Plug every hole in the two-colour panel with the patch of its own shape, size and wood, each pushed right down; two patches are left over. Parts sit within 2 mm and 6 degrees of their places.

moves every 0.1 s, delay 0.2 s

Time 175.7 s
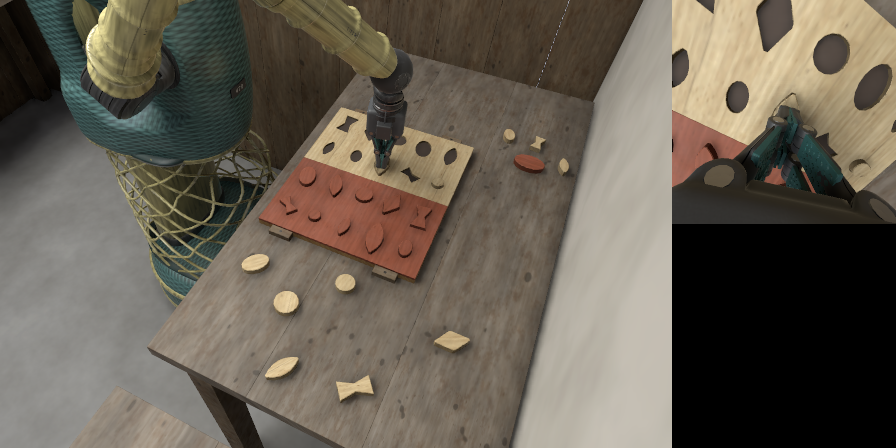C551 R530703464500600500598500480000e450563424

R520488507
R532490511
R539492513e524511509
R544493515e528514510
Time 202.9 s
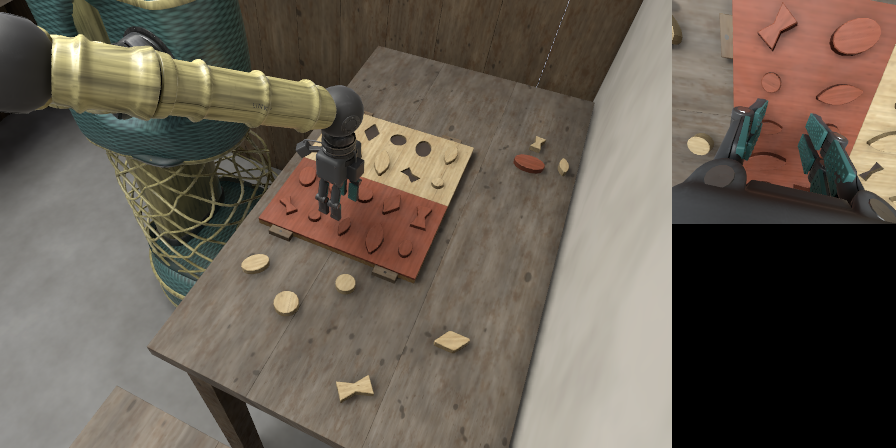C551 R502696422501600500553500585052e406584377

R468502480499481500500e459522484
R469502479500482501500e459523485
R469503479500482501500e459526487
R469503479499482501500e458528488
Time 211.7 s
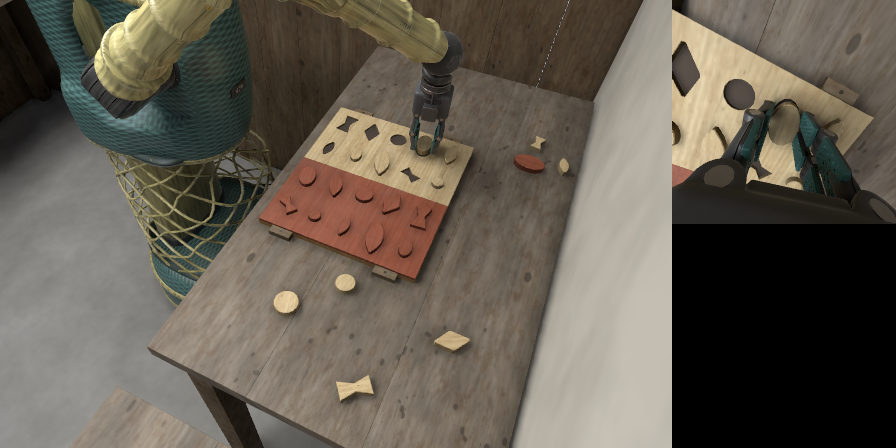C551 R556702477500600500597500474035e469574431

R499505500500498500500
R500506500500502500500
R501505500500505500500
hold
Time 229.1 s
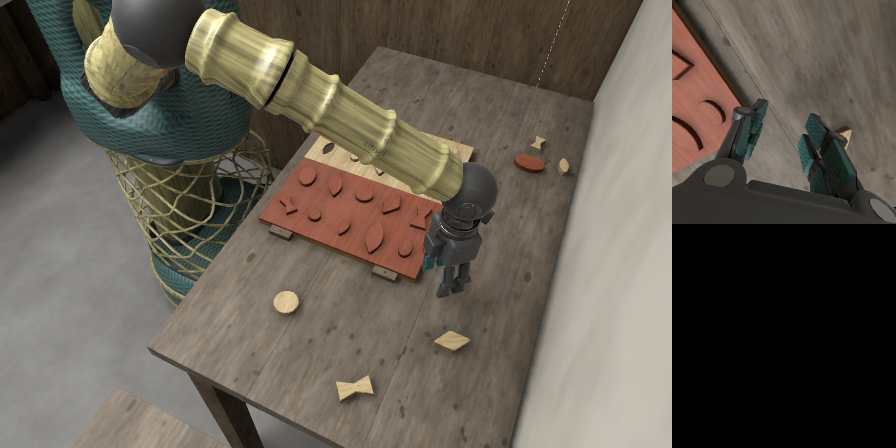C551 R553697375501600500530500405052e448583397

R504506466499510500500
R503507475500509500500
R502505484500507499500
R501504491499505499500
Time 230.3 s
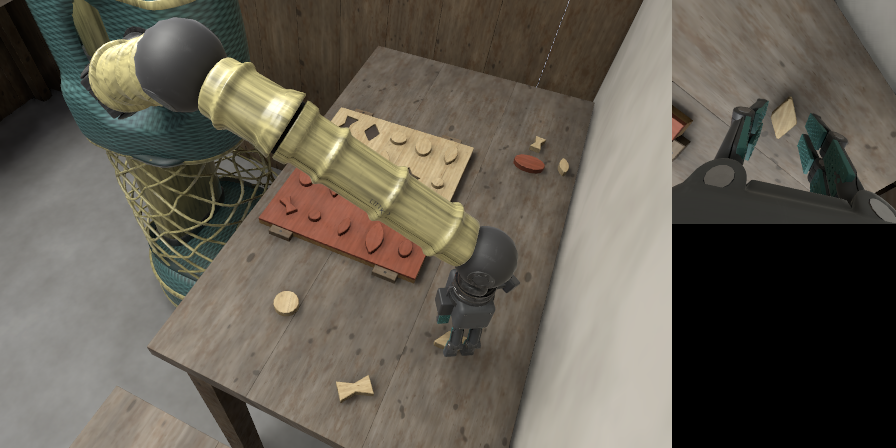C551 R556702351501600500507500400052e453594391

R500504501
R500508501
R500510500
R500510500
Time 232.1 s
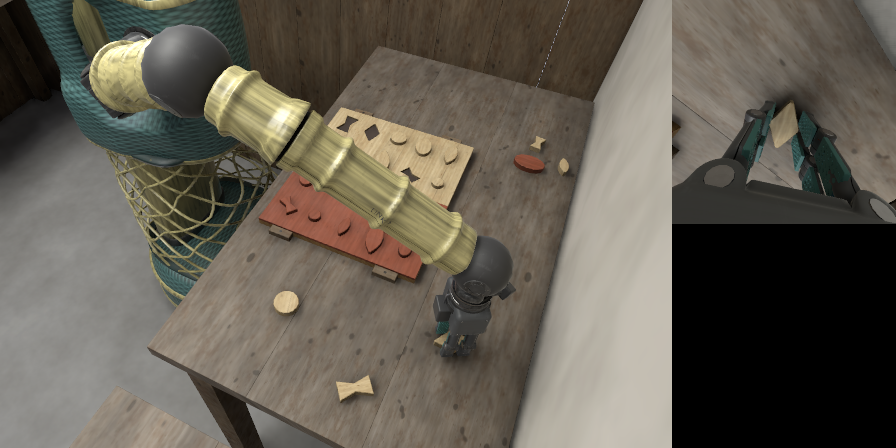C551 R555708351501600500507500400033e455596390

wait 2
R500493501
R500485502
R498482511500497500500e493489503
R495485523500493500500e490485504
R492487535500490501500e488480508
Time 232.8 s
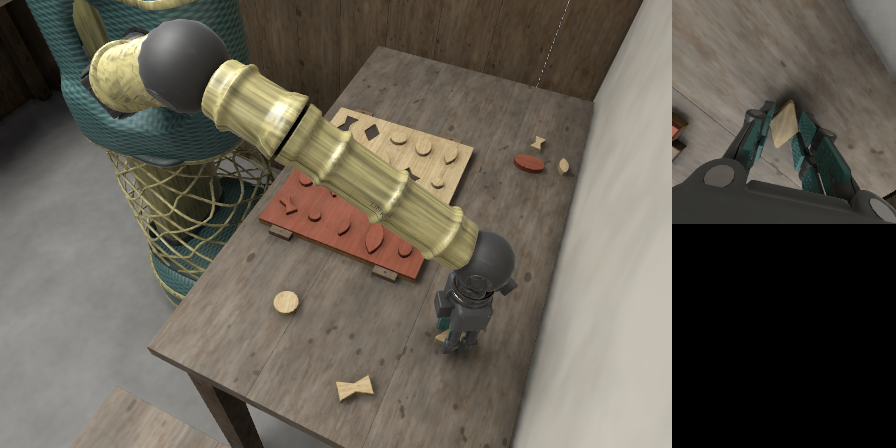C551 R555704352501600500507500400033e454594391

R491487544500489501500e487477510
R490488550500488500500e487476512
R489491552500487500500e488477513
R489493553501487501500e490480513
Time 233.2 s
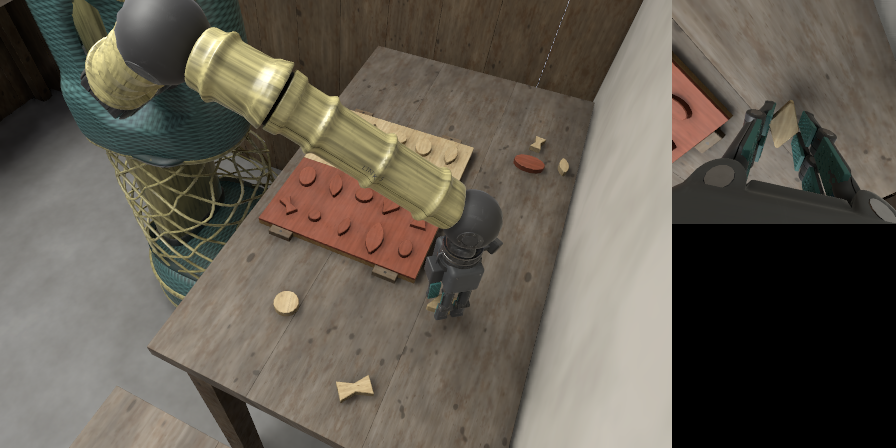C551 R552698368501600499522499403033e449586394

R489494553501488501500e491482513
R489495553501488500500e492483513
R488496554501487500500e493484513
R489496553500487500500e495486513
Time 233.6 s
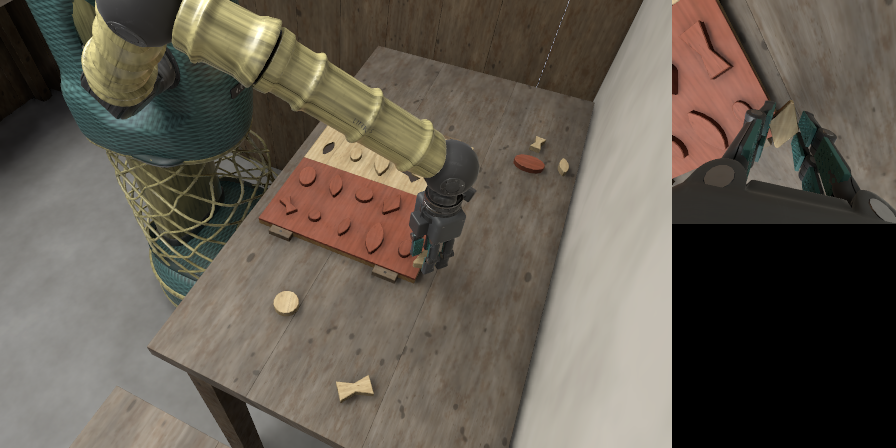C551 R547696391501600499541499409033e444576401

R489498553500487501500e497487514
R489498554501487501500e498488514
R489499553501488500500e499489514
R489499553501488500500e501490515
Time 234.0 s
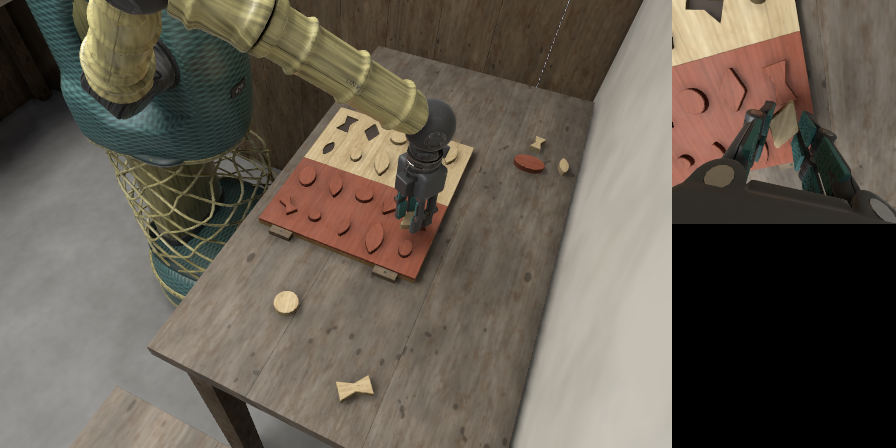C551 R541694415501600499558499419033e442569407

R489499553501487500500e502491515
R489500553500487501500e504492515
R489501553500488501500e506493516
R490502553501488500500e506494517
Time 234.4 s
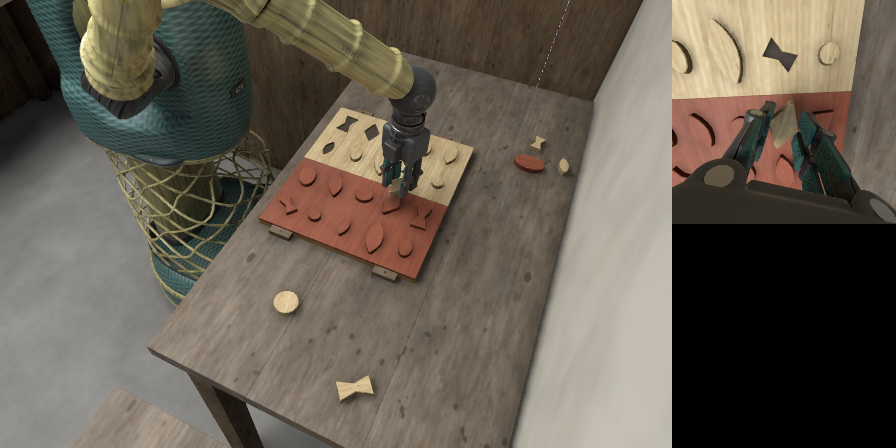C551 R536694438501600500573499431033e442564415

R489502553501487500500e507494518
R489503553501487500500e509495518
R489504553501488500500e511496519
R490505549501488500500e512498518
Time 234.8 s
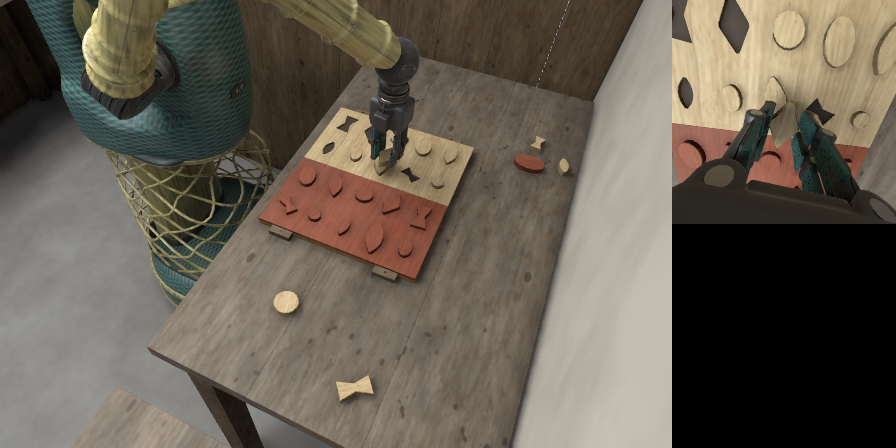C551 R531695462501600499585499447033e445561424

R491506545501487500500e513500516
R493506537501488501500e512502512
R494506528500489501500e511503508
R496505518500492500500
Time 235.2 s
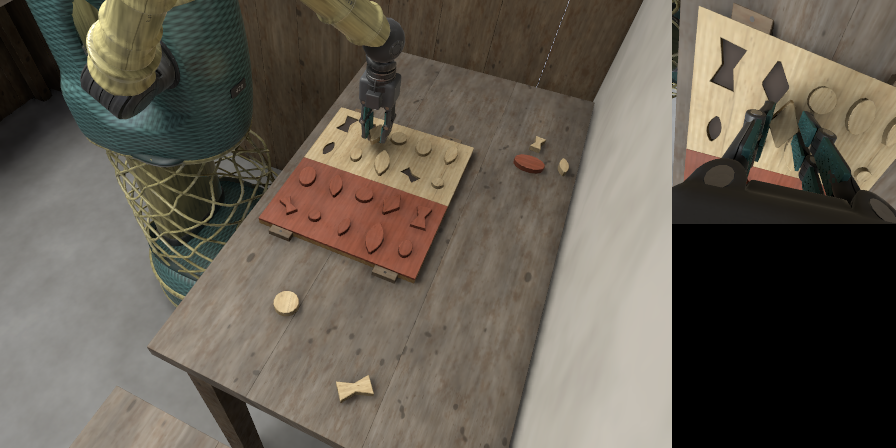C551 R526697483501600500593499464033e450559433

R498503510501495500500
R499501505501497500500
hold
hold
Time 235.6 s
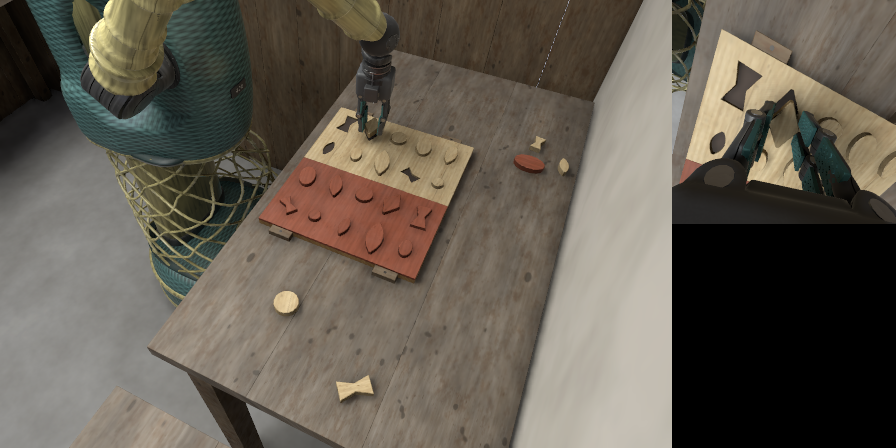C551 R524699490500600501597500475033e453560436

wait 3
R501502503
R502504506
R502506506
R501506505500501500500
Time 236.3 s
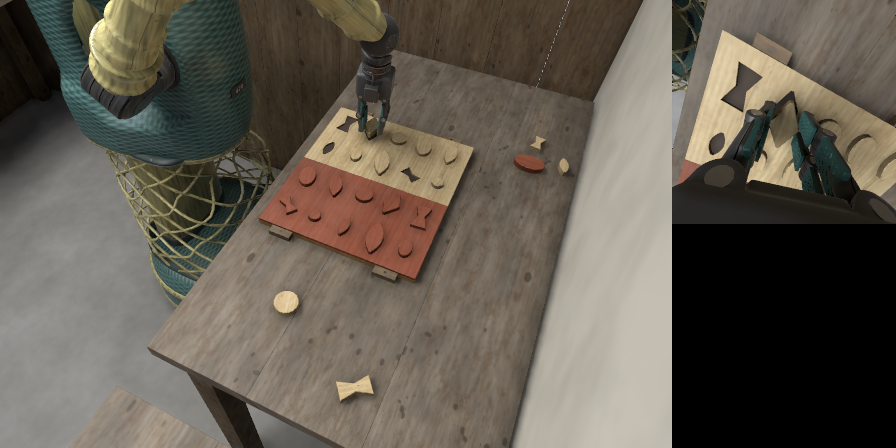C551 R525699490500600501597500475033e454560436

R501506502
R500507501
R500507500500498500500
R500505500500497500500
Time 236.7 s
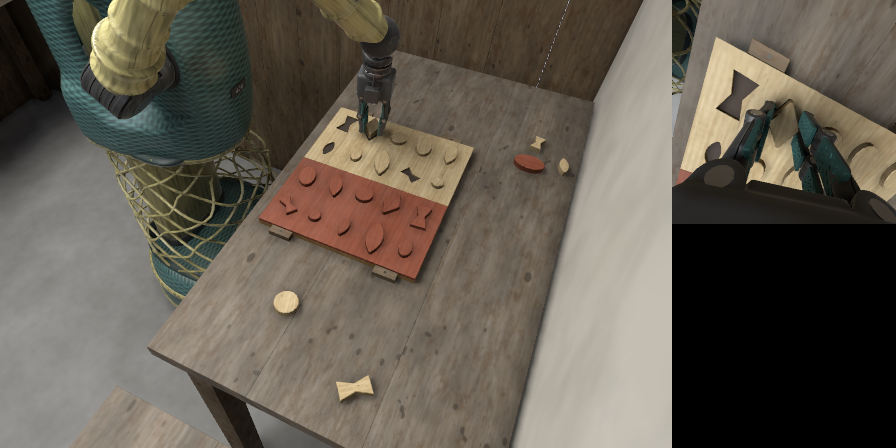C551 R525702492500600501597500474033e457561438

R500505500500501500500e503503500
R501505501500505500500e503501503
R501504501500503500500
R501500501500498500515
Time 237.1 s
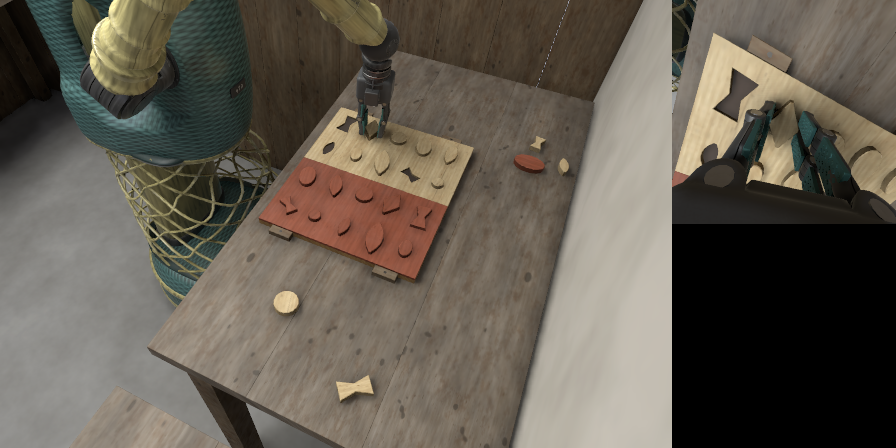C551 R525704492500600501597500475033e457561439

hold
hold
R500499500
R500498500
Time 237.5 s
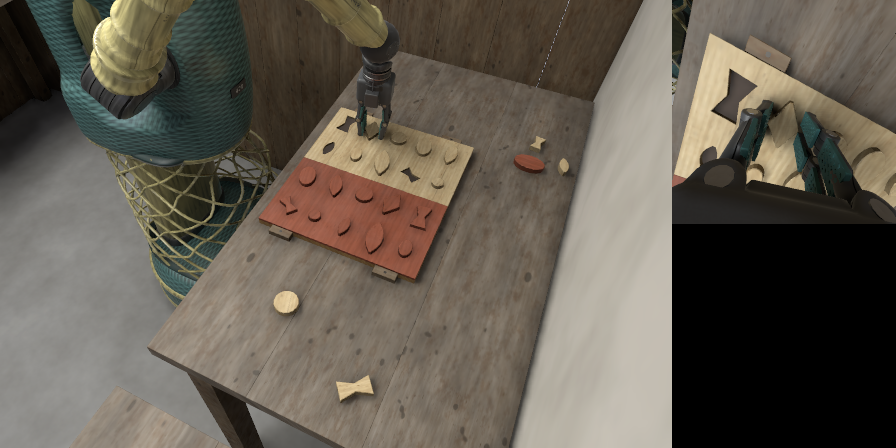C551 R525705492500600501597500474048e458562439

R500492500
R500487500
R499490500
R500496500499499500500
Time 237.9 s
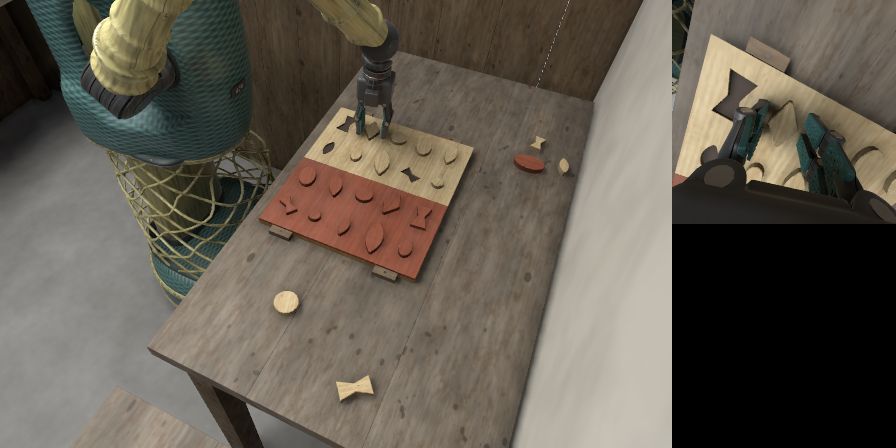C551 R525703492500600501597500474048e457561438

hold
R500500501500500500500
R499500500500500500460
R500500500500500500460
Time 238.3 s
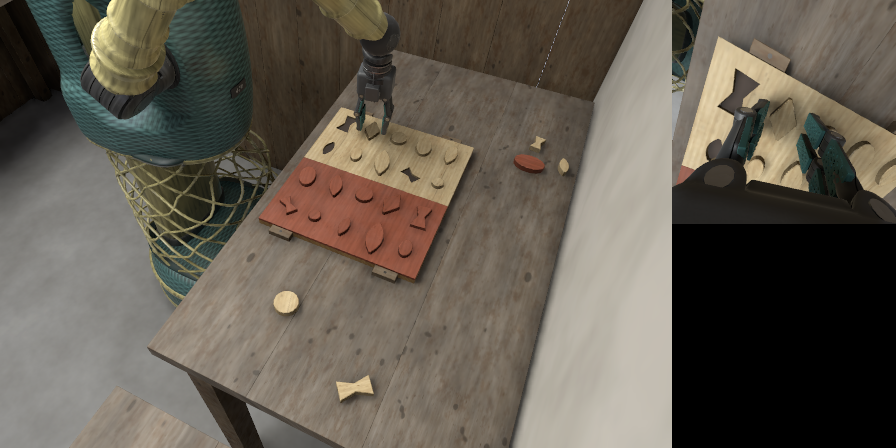C551 R525701492500600500597500475048e456560439

R501500500500500500460
R500500500500500500470
hold
hold
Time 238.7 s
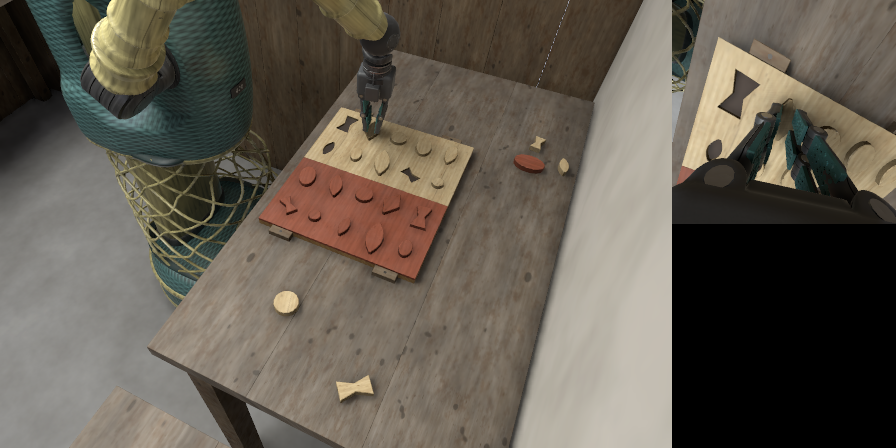C551 R525701492500600500597500475006e456560439

hold
R500504501e503503497
R500507500e505505498
R500508500e505503501
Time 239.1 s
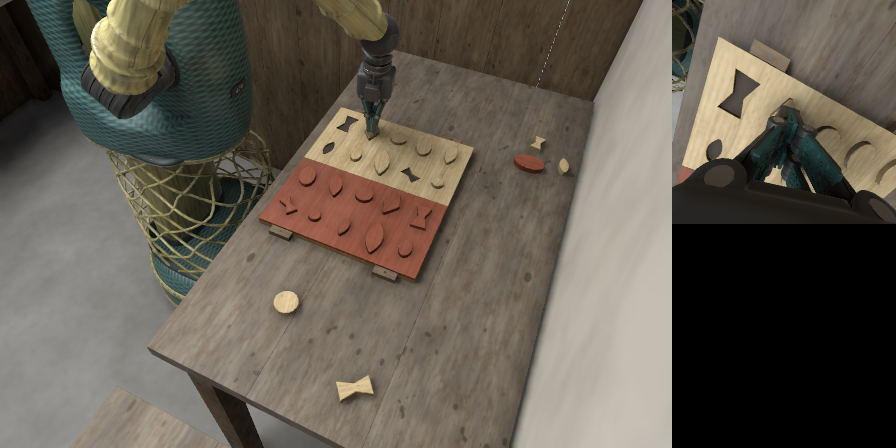C551 R525701492500600500597500475000e455560439

R500507500e504502502
R500504500
hold
hold
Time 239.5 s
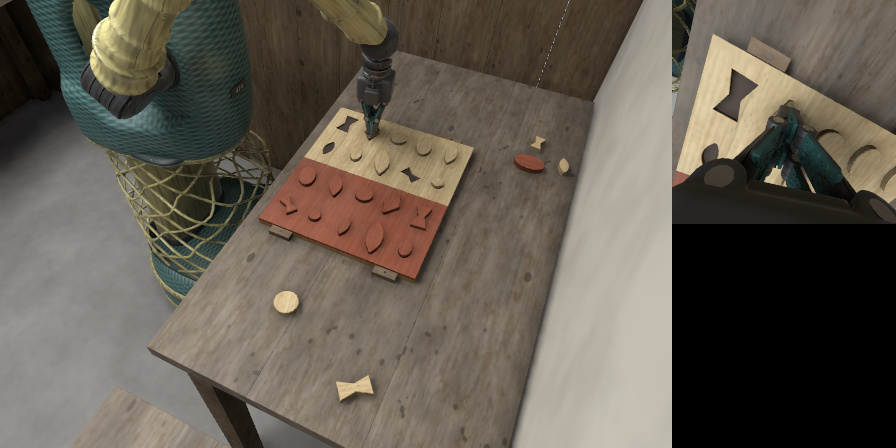C551 R525703492501600500597499475000e457561438

R500498500
R500492498500499500540
R499490489500496500540
R497491477500491500540
R496493464500486500524e483508460
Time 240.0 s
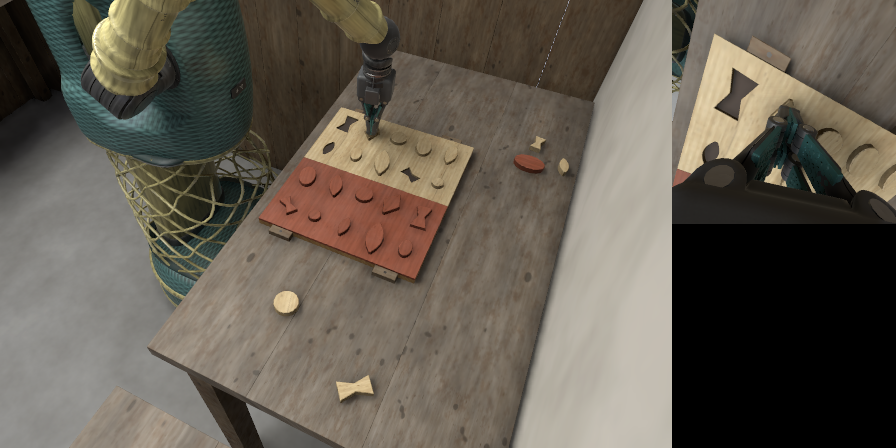C551 R525702492500600500597500476003e456561438

R495493455500484500500e479512451
R495494450500483501500e476514452
R495495449500482501500e474515454
R495496448499482500500e473516455
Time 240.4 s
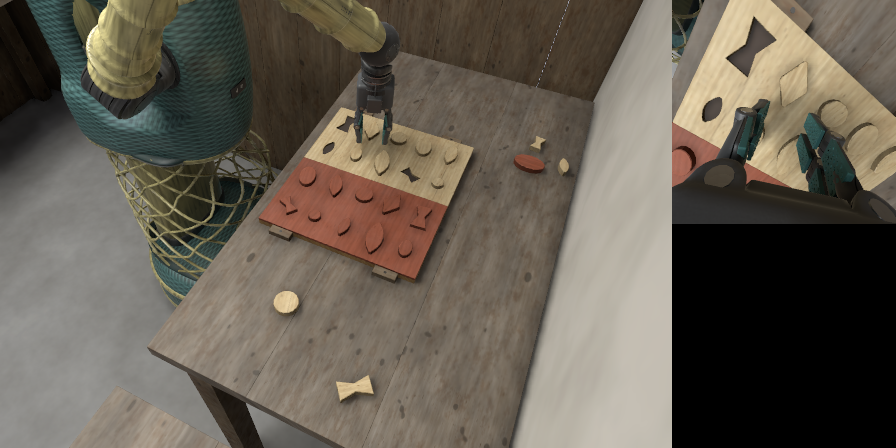C551 R524698477501600500600499494048e449564422

R495497447499482500500e473517457
R494498447499482500500e472519460
R495498448500482500500e471520464
R495497448500482501500e472520466
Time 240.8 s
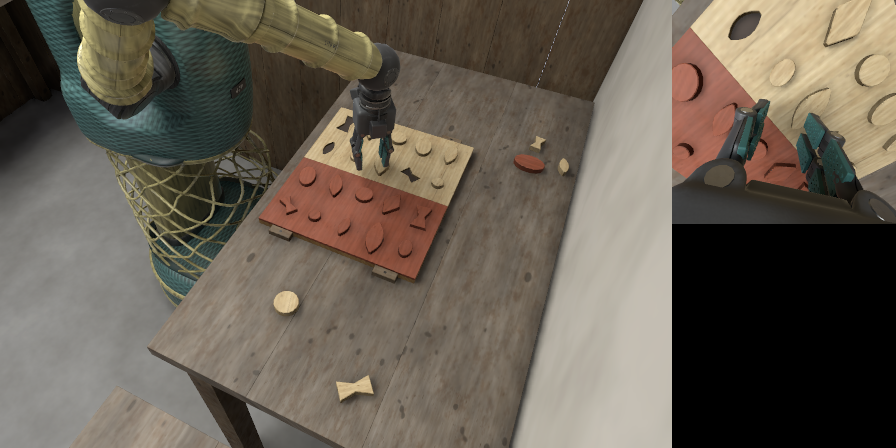C551 R522696454500600500598500522048e437571401

R495498447499482500500e472521469
R495499448499482500500e473521471
R495499448499482500500e474522474
R495499447499482500500e475521476
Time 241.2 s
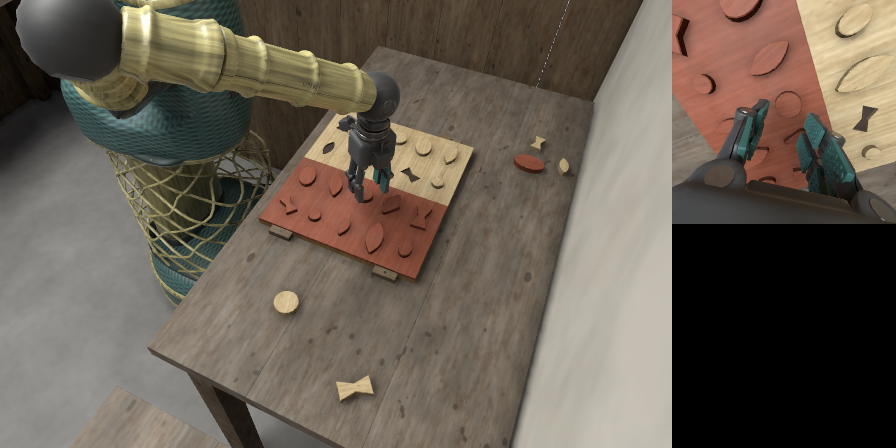C551 R520696431500600501588499548048e424581385

R495500447499483500500e476521479
R496500448499483500500e478521481
R496500448499482500500e479521482
R495500448499482500500e481520484
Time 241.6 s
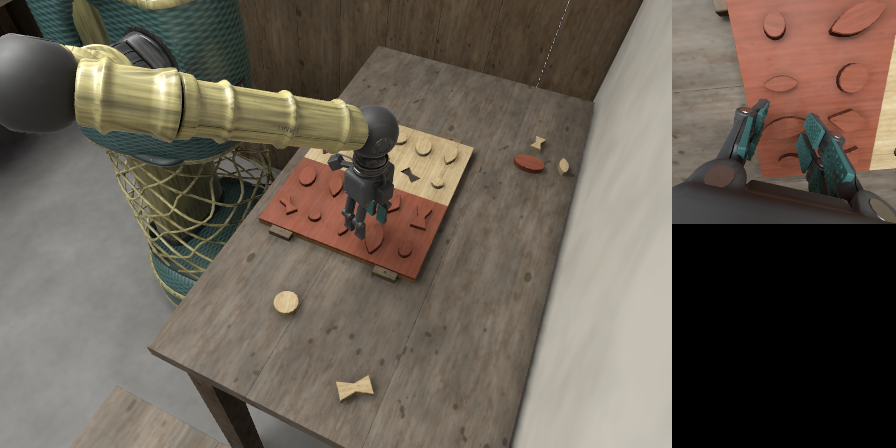C551 R517696407500600501572500570048e412591373

R495501447499482500500e482520486
R496502448499483500500e485519488
R496502448499483500500e487518489
R495502449499482500500e489517490
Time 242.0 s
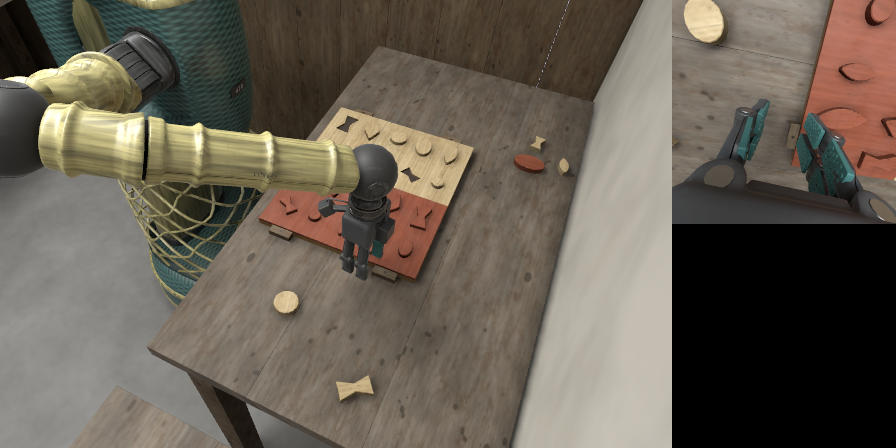C551 R515696384500600500550500587048e402600366

R495503448499482500500e491517491
R496503448499482500500e493516492
R496504449499482500500e496515493
R496505451499482500500e497514494
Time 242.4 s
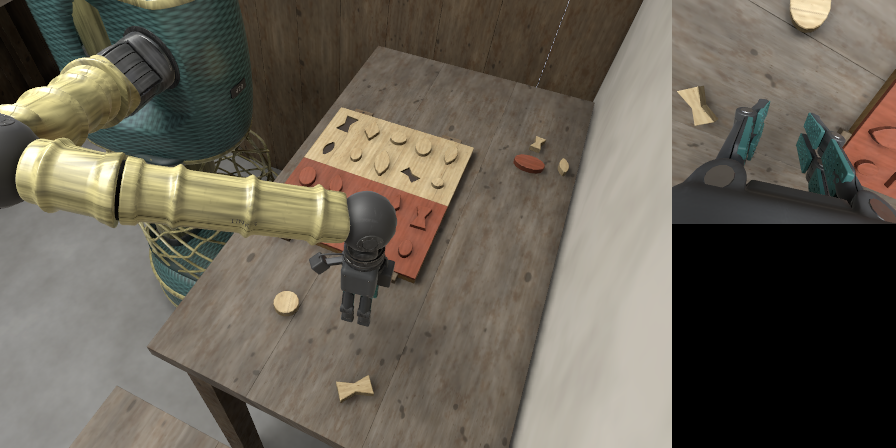C551 R513697360500600500525500597048e397609361

R496506457499483500500e500513495
R498505464499483500500e501512496
R498505473499484500500
R499504483499488499500
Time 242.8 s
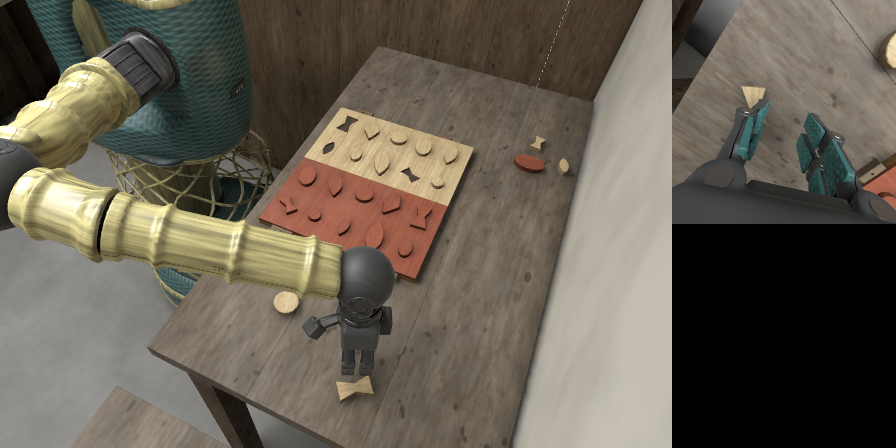C551 R511700338500600500498500600048e396615358

R500503491499493499500
R500501497500497500500
R501499499500499500500
hold
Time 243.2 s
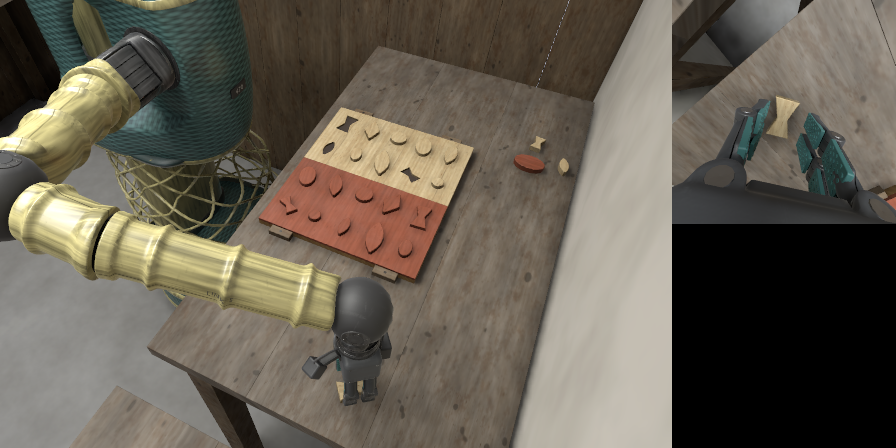C551 R511702329500600500479500598048e396619357

R500499501
hold
hold
R500503501
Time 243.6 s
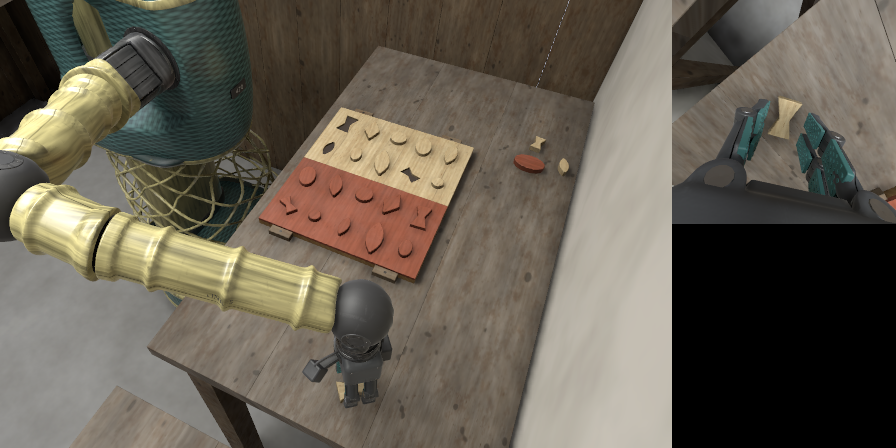C551 R511702329500600500478500598048e396619357

R500508501
R500511501
R500510501
R500506501
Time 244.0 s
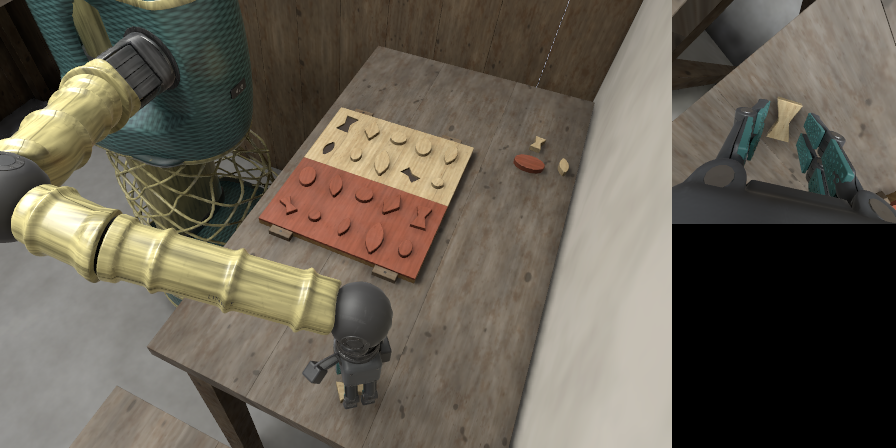C551 R511705329500600500478500598048e396619357

R500503501
hold
hold
R500500500500500500460
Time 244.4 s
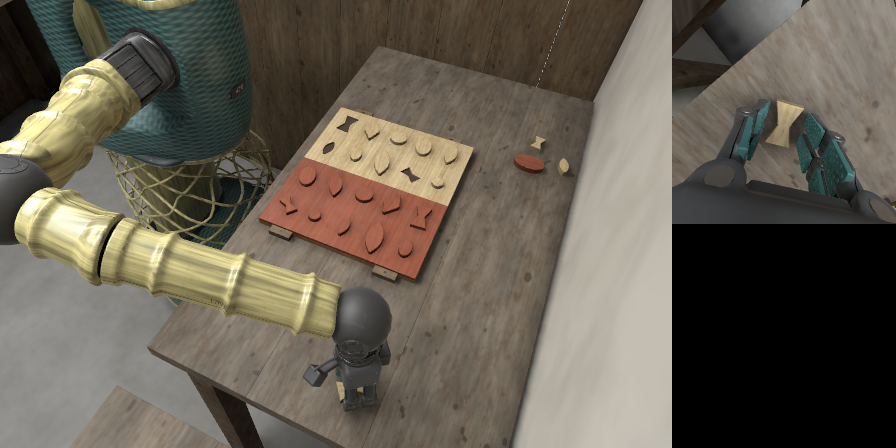C551 R511707329500600500478500598048e397620356

R500500500500500500460
R500499501500500500460
R500499501500500500490
R500499501500500500490
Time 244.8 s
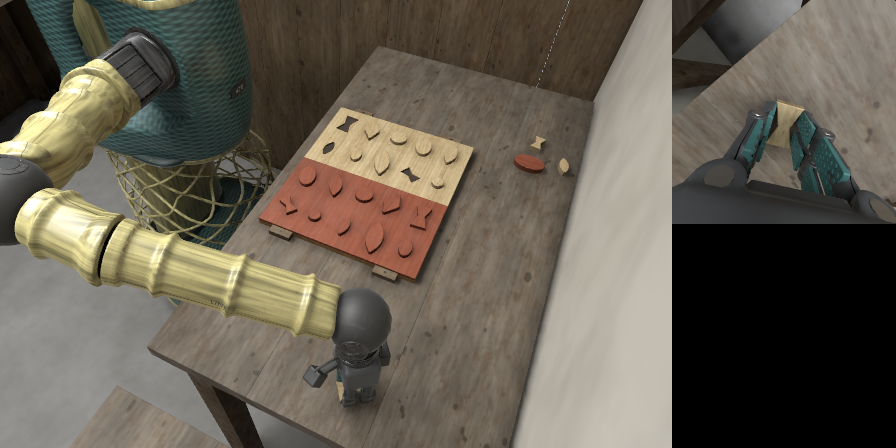C551 R511708329500600500478500598031e397620356

R500501501499500500490
hold
R500501501500500500500
hold
hold
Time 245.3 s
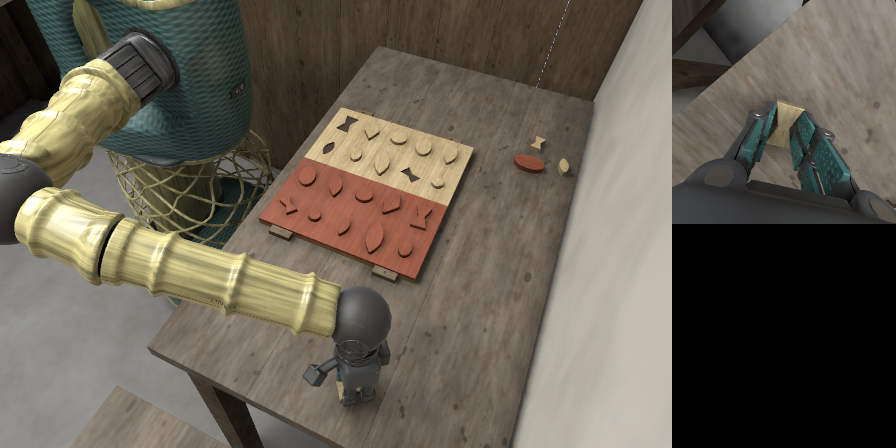C551 R511708329500600499478501598030e397620356

R500493500
R500485502
R500483512500499500500e496495501
R501486524500497500500e495496501
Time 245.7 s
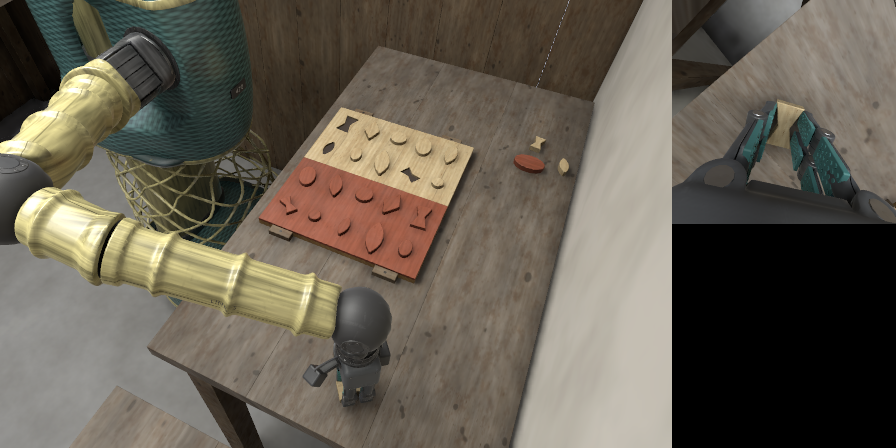C551 R511707329500600500478500598030e397620356

R501489535500495500500e494493502
R501489544500494501500e495491503
R501489550500493500500e496491503
R501491553501493500500e497490504
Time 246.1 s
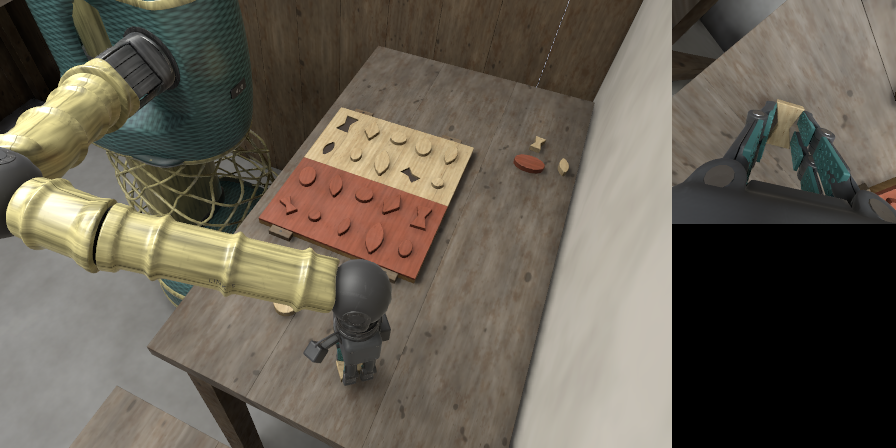C551 R511701338501600499474501597030e394617357

R500493553501493500500e500491504
R500494552501493501500e503491504
R501495552501493501500e505491504
R501495553501493500500e507490505
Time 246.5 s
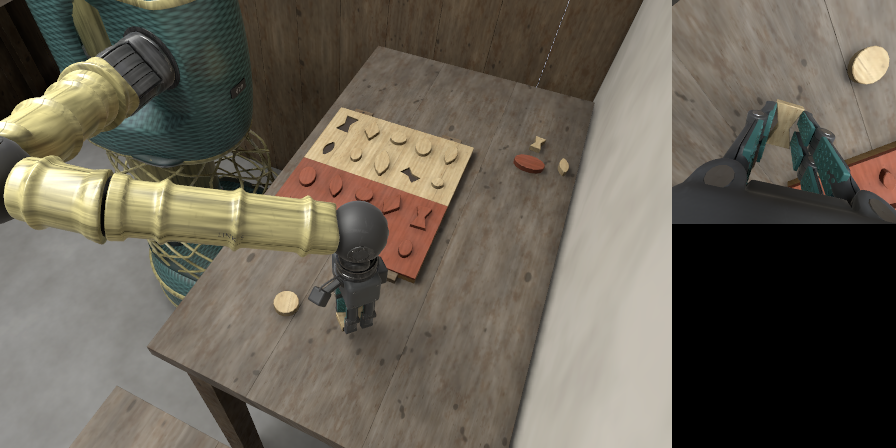C551 R511697361501600499464501593030e393613359

R501496554500493500500e509489505
R501497553500494500500e512489506
R501498552501494500500e514489507
R501498553501493500500e516488508
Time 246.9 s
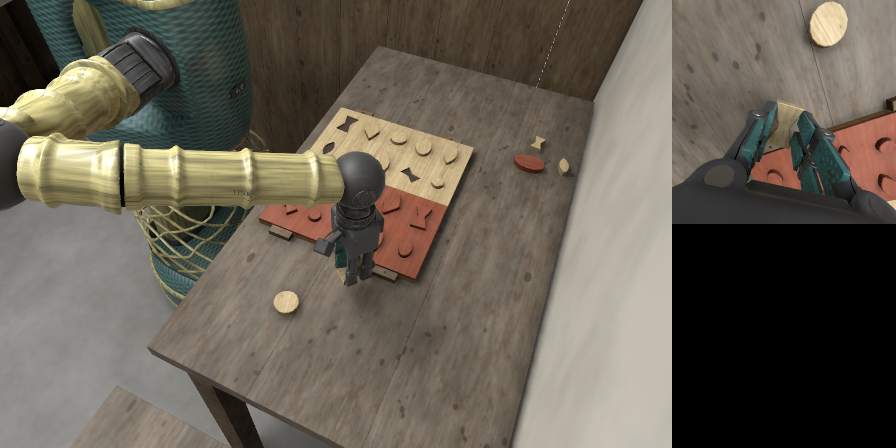C551 R511695384500600499454501589030e396608361

R501498553501493500500e519487509
R501498553501493500500e521487510
R501498553501493500500e523488511
R501499553501494500500e525488512
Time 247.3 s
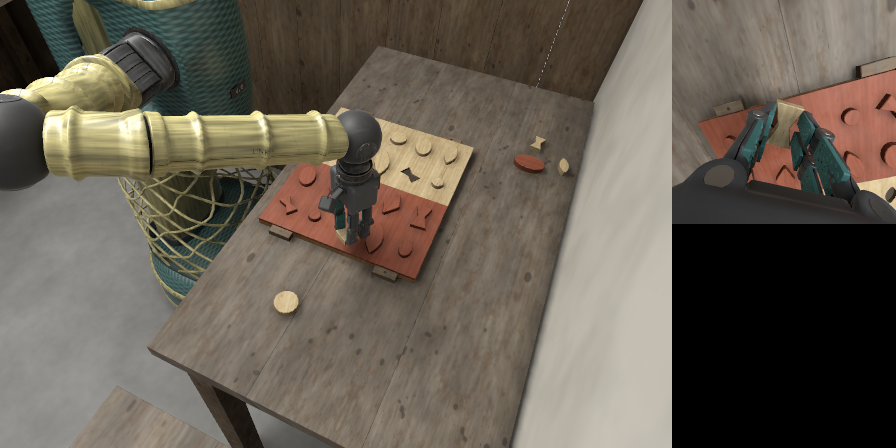C551 R511694407501600499446501584030e403602365

R501500552501494500500e527487514
R501501552501493500500e529487515
R501501553501493500500e531488517
R501501553500493500500e532488519
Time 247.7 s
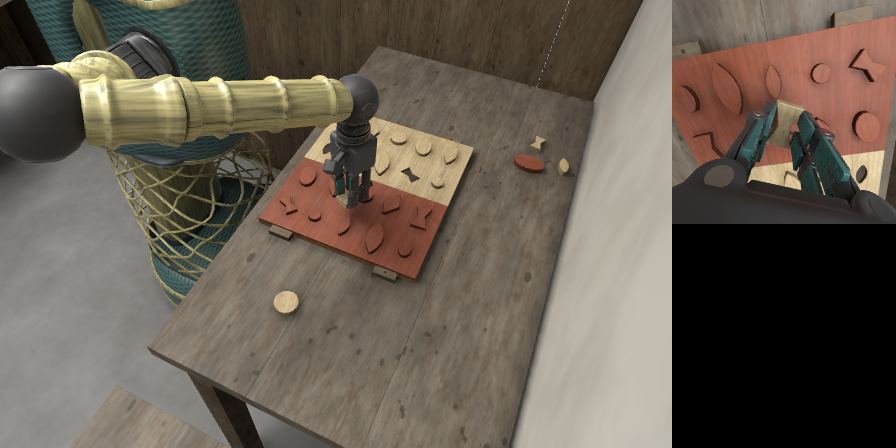C551 R511694430501600499437501578030e414596371

R502501553501493500500e533489521
R502501553501493500500e534489523
R501502553501493500500e535490524
R501503554501493500500e536491526
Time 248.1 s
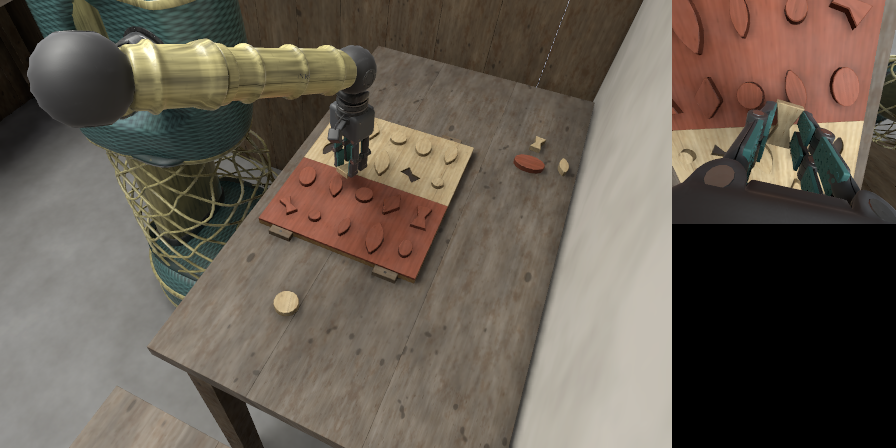C551 R511694454501600499429501571030e428590380

R502503553501494500500e536492528
R502504552501494500500e536493530
R501505549501493500500e534495530
R501505545501493500500e531497528
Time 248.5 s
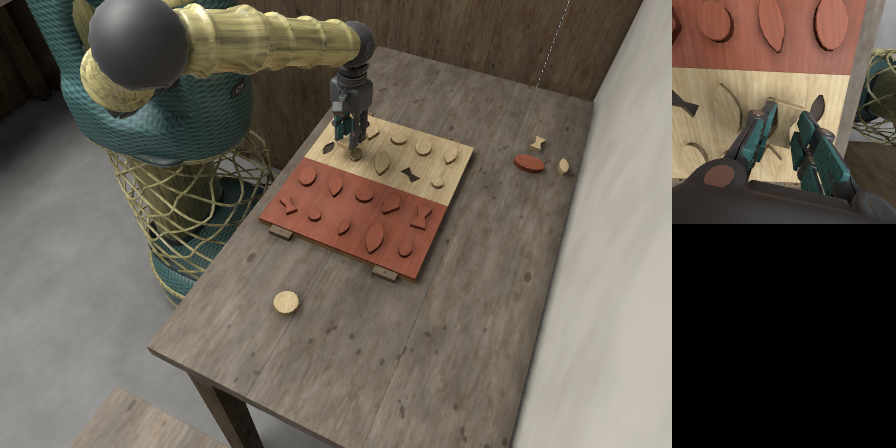C551 R511696477500600499422501563030e444585392

R501505537501494500500e526500524
R501505529501494500500e520501518
R501504519501496500500e514502512
R501502511500497500500e509502507
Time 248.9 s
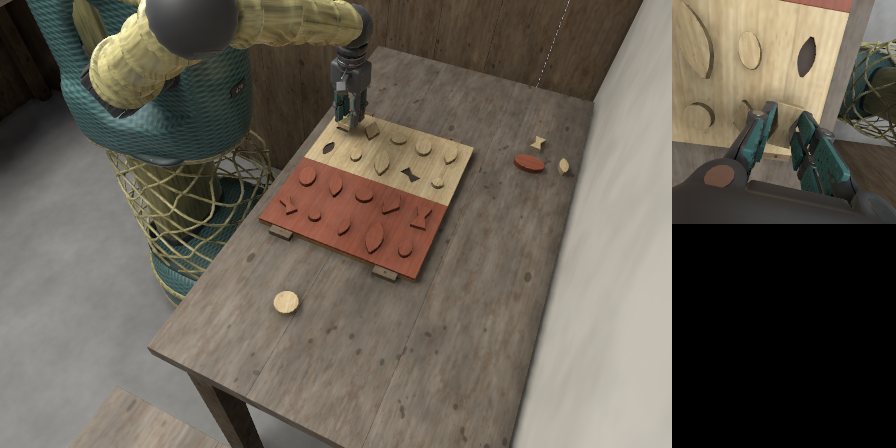C551 R511698496500600500416500555030e458583405

R501501505
hold
hold
hold
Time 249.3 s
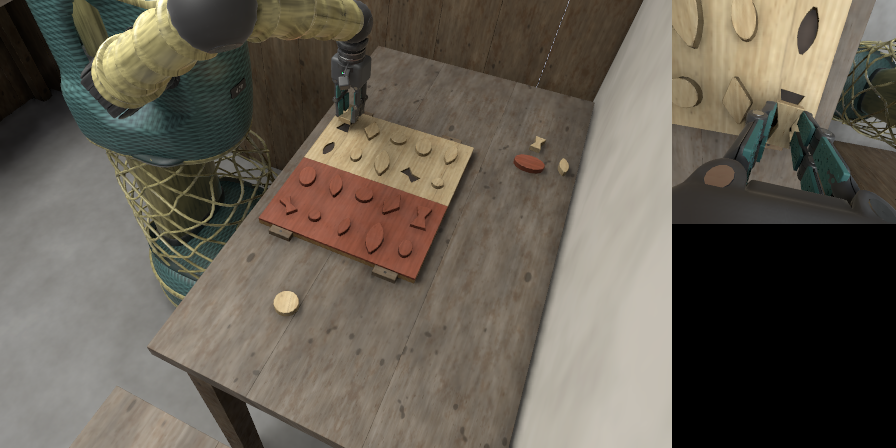C551 R511699502500600500414500551030e462583409

hold
R498502497500501500500
R497504495500502500500
R497506495500502499500
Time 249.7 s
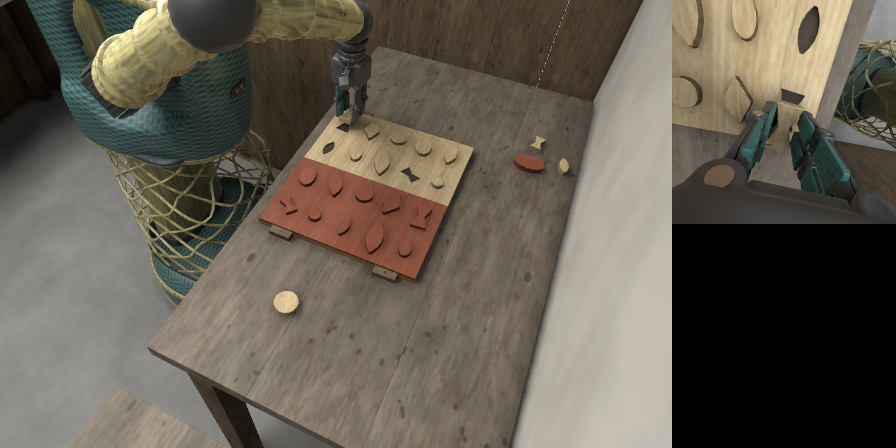C551 R511699502500600500414500551030e462584409

R498506496
R499506498500501500500
R500507500
R500507501500498500500
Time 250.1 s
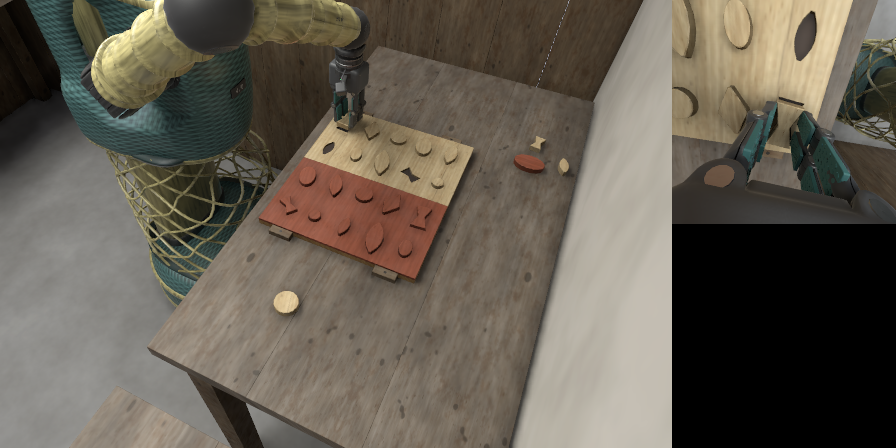C551 R510702500501600500415501553030e461584408

R500506501500497500500
R500507500500501500500
R500507500501505501500
R500506500501503501500e503506497
